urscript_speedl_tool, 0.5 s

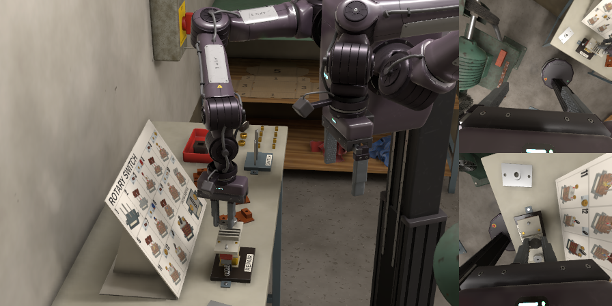R -32 923 1376, 0 100 0, -96 0 27, 25. L 193 622 1080, 0 100 0, -27 0 96, 110. Base. Camera 1068, -1 47 88, 100 2 0

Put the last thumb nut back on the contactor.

speedl(in_tool([0.053, -0.025, 0.042, 0.00, 0.00, -0.21]), a=5) # right
rq_move(254) # right
speedl(in_tool([0.000, 0.001, -0.001, 0.00, 0.00, 0.00]), a=5) # left
rq_move(0) # left
set_base([0.000, 0.000, 0.000])
